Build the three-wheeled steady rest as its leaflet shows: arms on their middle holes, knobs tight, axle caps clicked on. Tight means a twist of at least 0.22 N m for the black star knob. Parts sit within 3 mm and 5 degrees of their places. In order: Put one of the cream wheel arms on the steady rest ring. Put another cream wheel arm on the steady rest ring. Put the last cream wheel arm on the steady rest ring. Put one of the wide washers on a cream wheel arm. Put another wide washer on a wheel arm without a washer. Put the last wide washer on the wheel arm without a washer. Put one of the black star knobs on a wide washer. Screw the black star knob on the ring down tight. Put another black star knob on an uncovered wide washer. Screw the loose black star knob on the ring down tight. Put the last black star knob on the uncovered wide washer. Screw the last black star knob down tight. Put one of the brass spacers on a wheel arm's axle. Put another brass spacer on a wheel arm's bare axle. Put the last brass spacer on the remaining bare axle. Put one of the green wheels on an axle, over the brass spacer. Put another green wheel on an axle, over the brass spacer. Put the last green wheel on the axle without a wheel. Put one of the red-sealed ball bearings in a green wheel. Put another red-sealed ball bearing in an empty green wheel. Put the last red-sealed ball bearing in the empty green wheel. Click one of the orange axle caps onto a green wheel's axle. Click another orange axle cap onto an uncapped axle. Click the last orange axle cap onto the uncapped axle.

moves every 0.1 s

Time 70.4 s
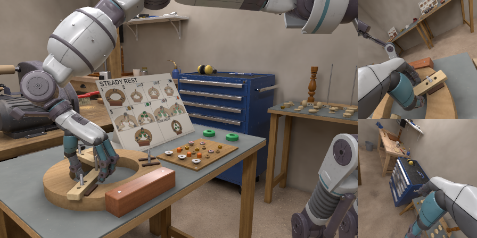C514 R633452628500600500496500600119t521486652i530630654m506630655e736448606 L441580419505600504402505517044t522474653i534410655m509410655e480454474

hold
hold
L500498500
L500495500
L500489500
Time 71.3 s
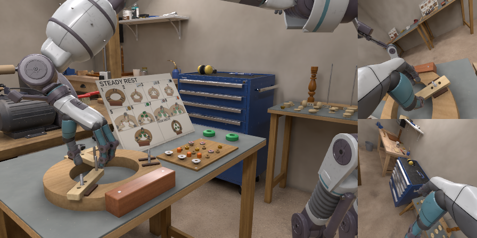C514 R632452628500600500496500600119t521486652i530630654m506630655e736448606 L440568419505600503402504517048t522476653i534407655m509408655e481444474

L499459510
L499457517499495500500
L499459524497489500500
L498465527496484501500
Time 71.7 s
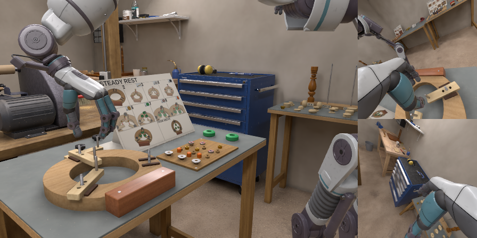C514 R633452628500600500496500600119t521486652i530630654m506630655e736448606 L440551427503600501400503506049t522477653i534407655m509407655e484428475

L497471528496481501500
L498476527496481501500
L498479526496481501500
L498481526496481501500
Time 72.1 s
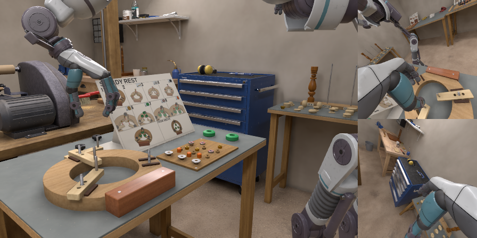C514 R632452628500600500496500600119t521486652i530630654m506630655e736448606 L439541438501600494402500479049t522477653i534407655m509407655e487418478

L498482527496481501500
L498483526496481501500
L498485526496481501500
L497486526496481501500
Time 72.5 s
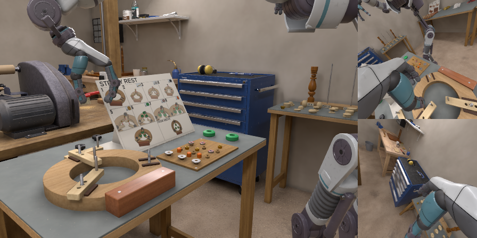C514 R633452628500600500496500600119t521486652i530630654m506630655e736448606 L438534449501599487412495453049t522477653i534407655m509407655e490411481

L498487526496482501500
L498487525495482501500
L498488525495481501500
L498489526496481502500
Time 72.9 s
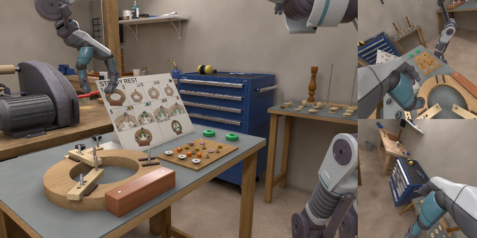C514 R633452628500600500496500600119t521486652i530630654m506630655e736448606 L438529458503598480426489434049t522477653i534407655m509407655e493405486

L498489526496482502500
L498489525496482502500
L498490526496482502500
L498490525496482501500
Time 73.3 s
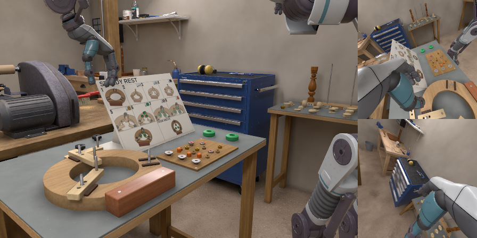C514 R633452628500600500496500600119t521486652i530630654m506630655e736448606 L437524470507596474449481416049t522477653i534407655m509407655e497399492

L498490526496482501500
L498491526495481502500
L498492526495481502500
L498492525496482502500
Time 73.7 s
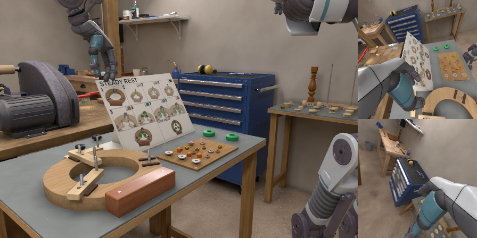C514 R633452628500600500496500600119t521486652i530630654m506630655e736448606 L437520481513594470475473407049t522477653i534407655m509407655e500395499

L498492525496482502500
L498493526495482502500
L498494526495482502500e511493526
L498494526496482502500e511494527
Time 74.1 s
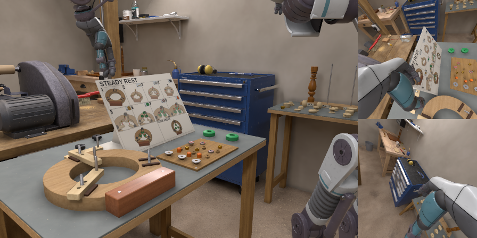C514 R633452628500600500496500600119t521486652i530630654m506630655e736448606 L436517490518593467498467406049t522477653i534407655m509407655e505391509

L498494526496482502500
L498494526496482502500
L499495525495482502500
L499495526495482502500
